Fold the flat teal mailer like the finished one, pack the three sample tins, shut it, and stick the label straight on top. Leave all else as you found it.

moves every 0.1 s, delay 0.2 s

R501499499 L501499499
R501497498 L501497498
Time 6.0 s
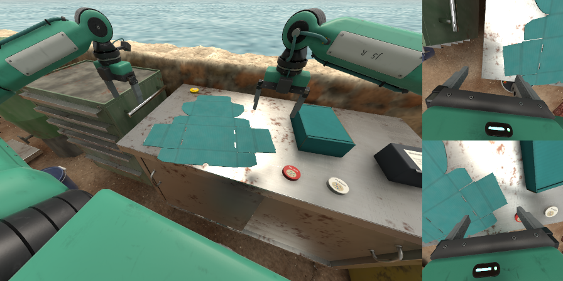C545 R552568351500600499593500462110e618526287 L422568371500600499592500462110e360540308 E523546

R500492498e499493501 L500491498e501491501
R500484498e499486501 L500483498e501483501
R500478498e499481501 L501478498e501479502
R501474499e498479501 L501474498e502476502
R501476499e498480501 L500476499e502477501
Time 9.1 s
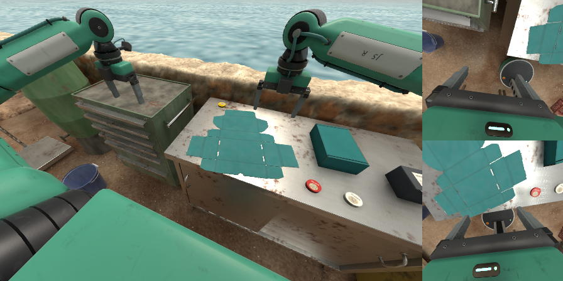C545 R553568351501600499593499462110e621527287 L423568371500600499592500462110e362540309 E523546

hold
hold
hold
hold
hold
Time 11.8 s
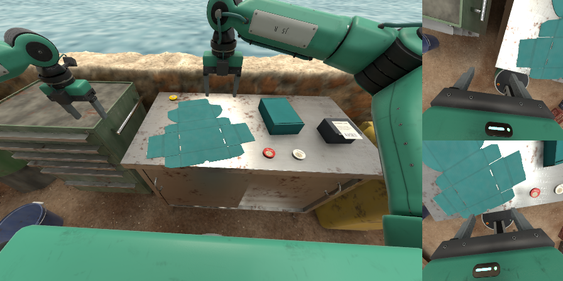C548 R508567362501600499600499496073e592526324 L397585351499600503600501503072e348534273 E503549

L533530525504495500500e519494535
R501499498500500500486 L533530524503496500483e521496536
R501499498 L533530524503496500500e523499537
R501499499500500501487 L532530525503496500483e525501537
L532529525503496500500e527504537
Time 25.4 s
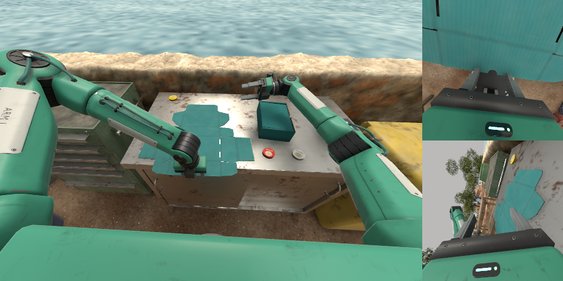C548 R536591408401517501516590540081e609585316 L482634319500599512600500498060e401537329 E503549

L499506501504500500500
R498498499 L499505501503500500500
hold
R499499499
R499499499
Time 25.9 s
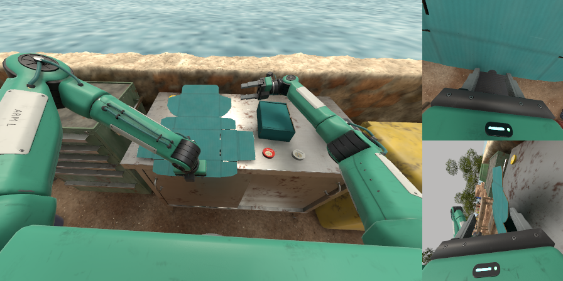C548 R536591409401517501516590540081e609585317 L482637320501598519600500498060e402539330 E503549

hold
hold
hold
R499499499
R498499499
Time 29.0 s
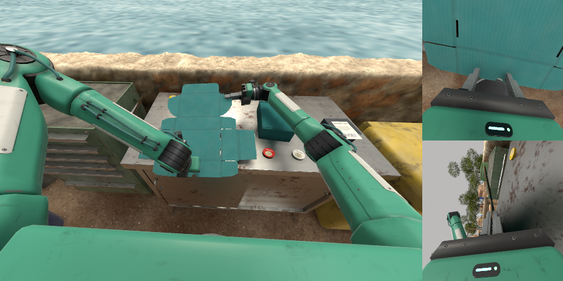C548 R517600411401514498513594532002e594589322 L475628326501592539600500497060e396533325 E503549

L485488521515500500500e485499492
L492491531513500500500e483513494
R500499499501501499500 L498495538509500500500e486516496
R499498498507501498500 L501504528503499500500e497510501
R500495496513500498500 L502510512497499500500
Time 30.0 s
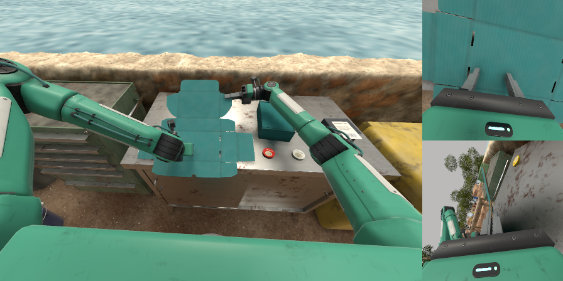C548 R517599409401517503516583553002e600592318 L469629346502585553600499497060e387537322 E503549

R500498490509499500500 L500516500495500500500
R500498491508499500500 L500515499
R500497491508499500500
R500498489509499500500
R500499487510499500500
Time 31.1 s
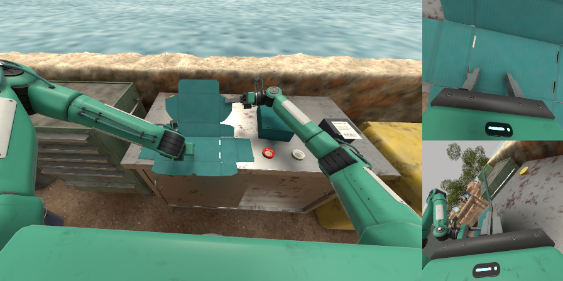C548 R517598402402515508516563576002e607599312 L469632347501587548600500498060e388539323 E503549

R499486478515499499500e517504488
R499484473517499499500e520505485 Le503502502
R499485471517499499500e518507483
R498488469518499499500e516508483
R498490468518498499500e515508482
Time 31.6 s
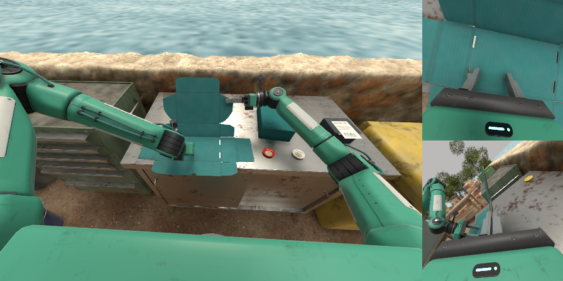C548 R516592391402514512517541590002e615602305 L469631347501587548600500497060e388537323 E503549

R498493466517497500500e513510482
R498496465516496500500e511511482
R498501463516494500500e508513482
R498506462515492499500e506514482
R497514459514491499500e506516480
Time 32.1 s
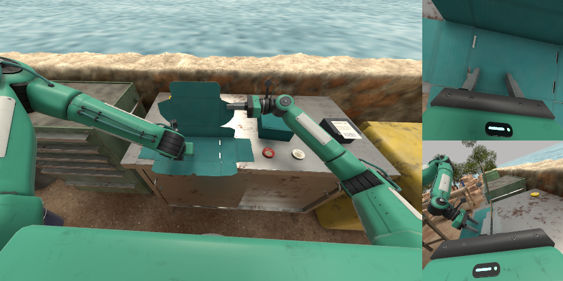C548 R516588373401509512513506599002e623607294 L469632347501588548600500497060e388537323 E503549

R497523457513491498500e507517476
R498536460511494498500e506521471
R498543468510498499500e504522469
R499532484506500499500
R499525497
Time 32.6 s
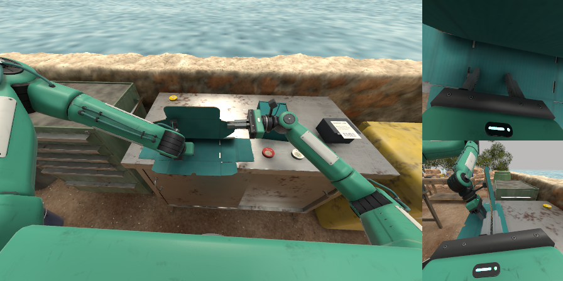C548 R516596352400507505503475597003e628616282 L469632349501587549600500497060e388538325 E503549

hold
R499518505495499498500
hold
R499514507495500498500
R499501517490500498500
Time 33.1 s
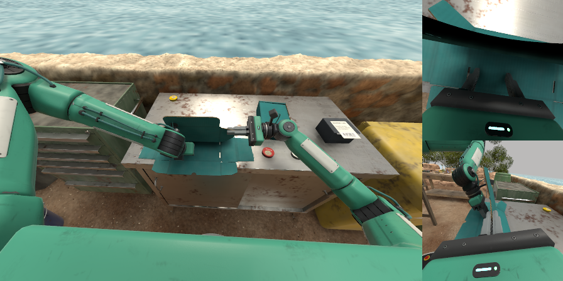C548 R515598351400506504502473596003e628618280 L469632349501587549600500497060e388538325 E503549

R500486529485500498500
R500480537484502499500
R500483539485505499500e493481527
R500489537484506498500e495482523
R500495533484506498500e495485519
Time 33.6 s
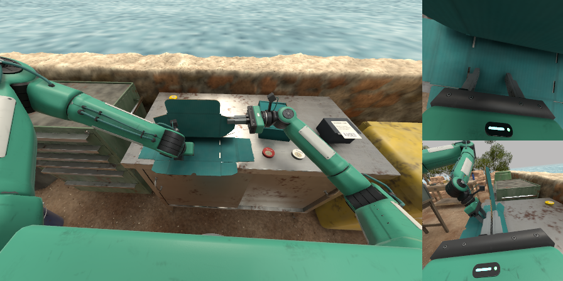C548 R516590363400507503503497600002e624611290 L469631348501588548600500497060e388537324 E503549

R500500530483506498500e495486517
R500502530483505497500e494485517
R500504529483504497500e493486517
R499505527483504497500e492486517
R499507526483503497500e490488516
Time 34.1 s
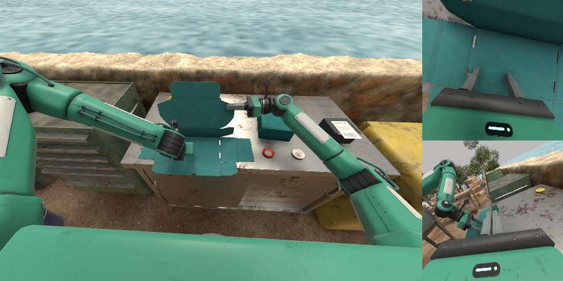C548 R516589380401510510512528595002e620605299 L469631347501588548600500497060e388537323 E503549

R499508525483501498500e488488517
R500510524483500498500
R500510522484500498500
R499507514491500498500
R499504505498501498528
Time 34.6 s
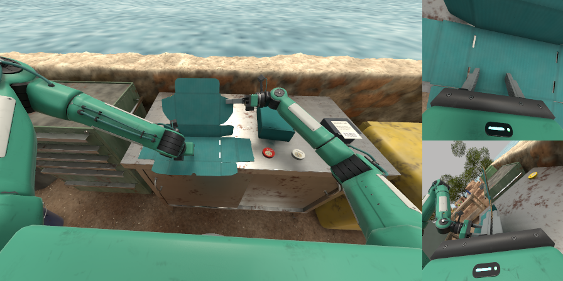C548 R516593393401513508514557581002e614600308 L469631347501588548600500498060e388537323 E503549

hold
hold
R500499500
R503499500 L499507500497500500500
R521499501498500499500 L499501505492500500500
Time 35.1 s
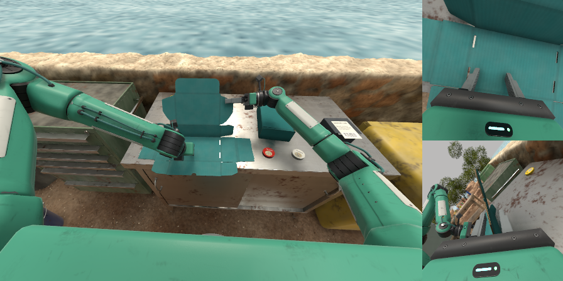C548 R516594394402515509516559579030e613599308 L469631347501588548600500498060e388537323 E503549

R537499503496502498504 L499495511487500500500
R533502505495506494500 L500494514486500500500
R521506504495509489497e519481495 L501496512486500500500
R514508502494511487500e520477495 L500499512485500500500
R512508498494512486494 L500500513485500500500
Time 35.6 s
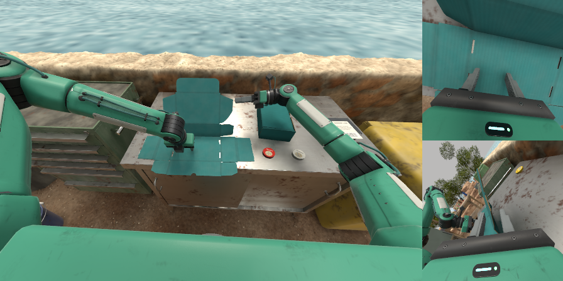C548 R530595396404525515528562573032e622594304 L469630352500596528600500498060e388533321 E503549

R510508491494511486500 L500501513486500500500
R508507485494511487494 L500501512487500500500
R502507479494511487500 L500505508490500500500
R497509477494511486493 L500509504494500500500
R492513480494511486500 L499510501e507507505
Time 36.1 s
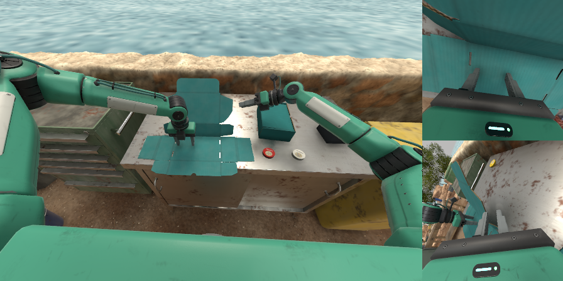C548 R534600391419551530558558556020e634580299 L469631359500600502600500498060e391536324 E503549

R489516486494512487496 L499509499e506505504
R488520494494512487500 L499509499500500500500e504505503
R488522501494511486494
R490522505494511486500
R492521507494512487500
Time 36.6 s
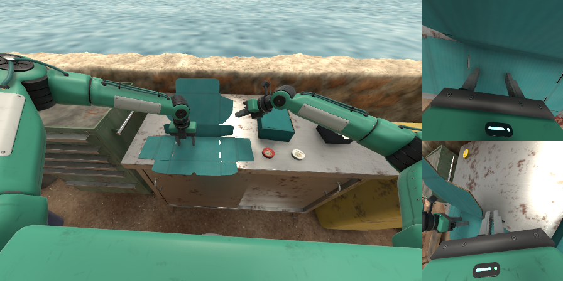C548 R529610386443573539582545536000e632571305 L469633361500600500600500498060e393537326 E503549

R493520508494512487500
R493519508494512487500 L499509499
R494517508494512486500
R495515507494510487500
R497508504496506493500
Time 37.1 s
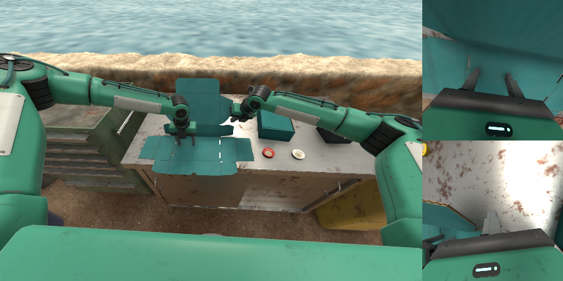C548 R526621390473588539596524511000e617568317 L469633361500600500600500498060e393537326 E503549

hold
hold
hold
hold
hold
R500500501
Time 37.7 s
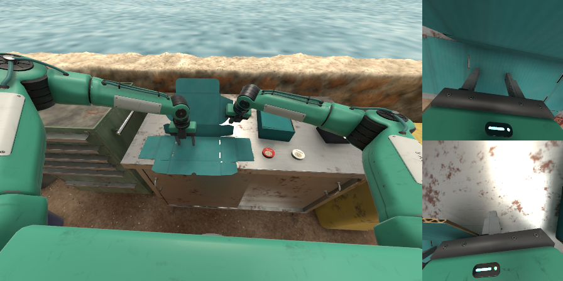C548 R525623391481591537598518505000e613567319 L469633361500600500600500498060e393537326 E503549

R500501501
hold
hold
R500500500500500499500
hold
R500499492e501496500
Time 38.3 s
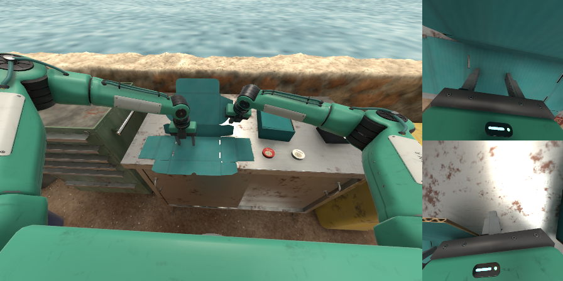C548 R525623391481591537598518505000e613567320 L469633361500600500600500498060e393537326 E503549

R500498478e511496494
R501498466499500501500e515498491
R500500459496500502500
R493506458495499503500
R482512461495498505500
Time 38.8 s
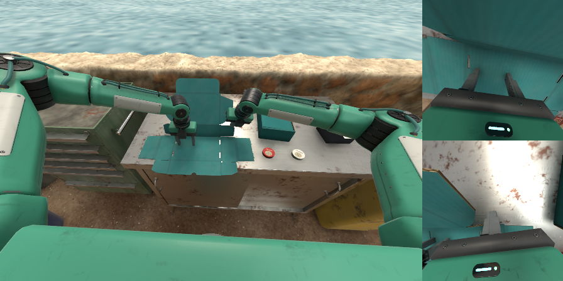C548 R525623378480591535598519505000e619566316 L469633361500600500600500498060e393537326 E503549

R471514469497497507500
R461514479500497508500e487516506
R455515494503497507500e477516512
R456511513506497506500e473515514
R468504518506498505500
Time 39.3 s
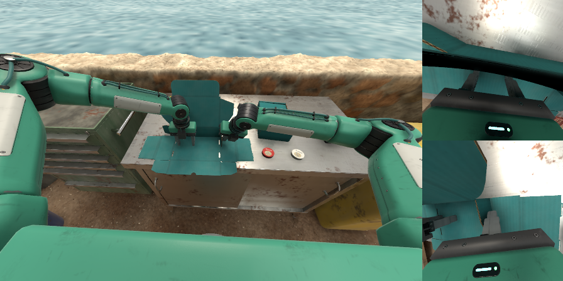C548 R509628364468589533595531509000e615573317 L469633361500600500600500498060e393537326 E503549

R486500510
R506498496499500499500
R526497483495501497500
R538495485492502496500
R542492499491502495500
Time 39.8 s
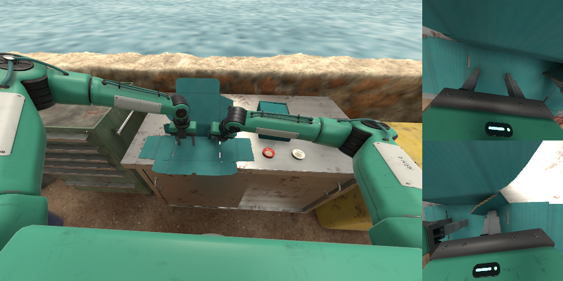C548 R507629365466588534594533510000e614574318 L470633361500600500600500498060e394537326 E503549

R534492498496501496500e520486489
R520497480505501497500
R506499463509501498500
R493498457509501499500
R484498457507500499500
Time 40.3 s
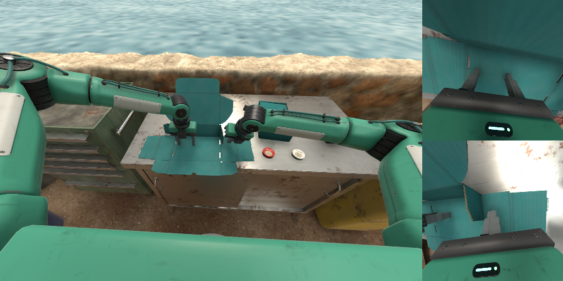C548 R521626356472589535596527508000e625570311 L469633361500600500600500498060e393537326 E503549

R478500458505500499500e485506510
R475501459503500499500
R474503460503500499500
R473506460503500499500
R472508461503501499500e462519518
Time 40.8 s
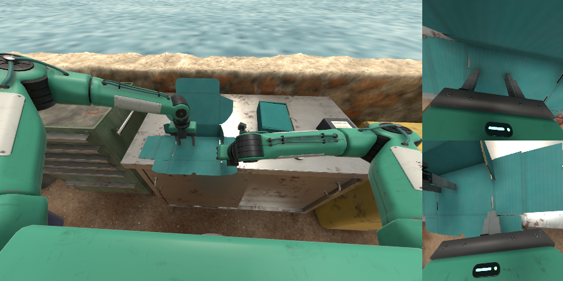C548 R509626333473586544596525510000e616576316 L470633361500600500600500498060e394537326 E503549

R472512464504501500500e458522515
R471517467505500499500e455525513
R476520481506500499500e462522508
R483521504507500499500e478514503
R491507518504498502500e501501499
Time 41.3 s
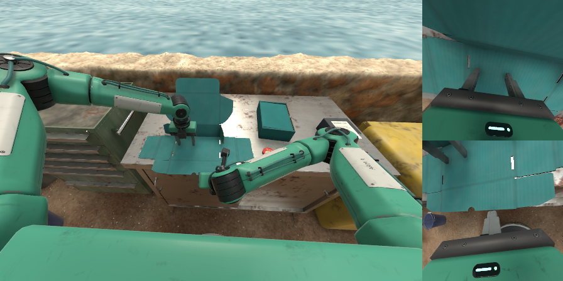C548 R495634315475582552597523511000e594588323 L470633361500600500600500498060e394537326 E503549

R498481519499495507500e523486496
R502465520496493511500e537476493
R502463527494493512500e541472491
R501471533491495509500e533474492
R501482537487498505500e521476496
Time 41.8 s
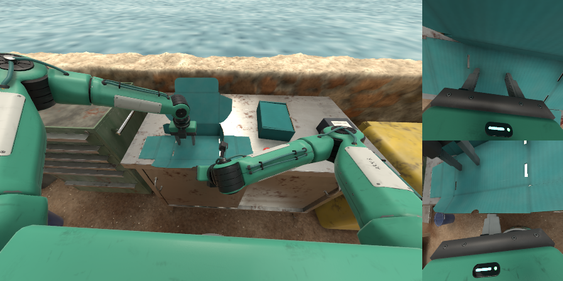C548 R492626326460579547592535519000e604581321 L469633361500600501600500499060e393537326 E503549

R502494538485500502500e512484498
R501505538485500502500e504493499
R501509529489500501500e501498500
R501505515495501501500e501499500
R501496497503501500500e500498500
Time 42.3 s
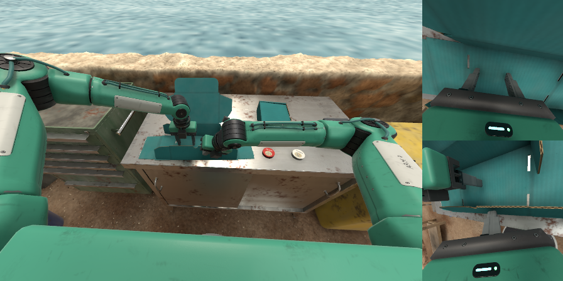C548 R493624343455586525589544510000e609574320 L470633361500600501600500499060e394537326 E503549

R500488478511500499500
R500491465516500499500
R500502460517500499500
R510507463509501497500
R526506471496503493500e511496495
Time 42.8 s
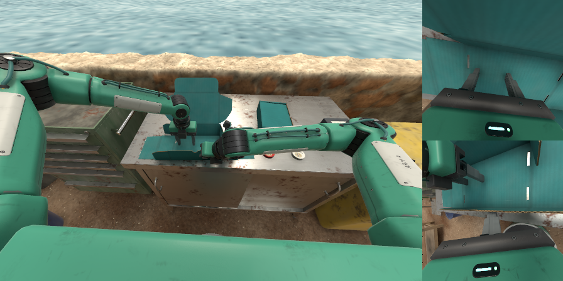C548 R493622331456580541590540518000e609577320 L470633361500600501600500499060e394537326 E503549

R539505481488504490500e522482492
R544505490485504490500
R546505497484504490500
R547504502484504490500
R536503502487503492500
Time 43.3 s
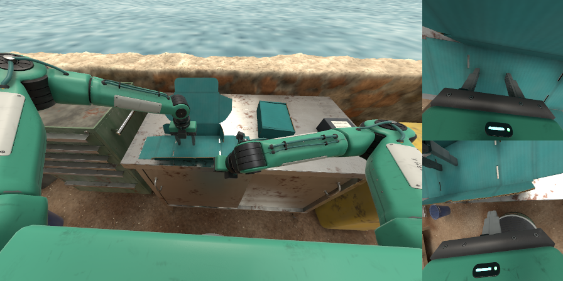C548 R513626322473592528596527506000e620571314 L470633361500600500600500499060e393537326 E503549

R516501501
R503500500
hold
hold
R502499515499498500500
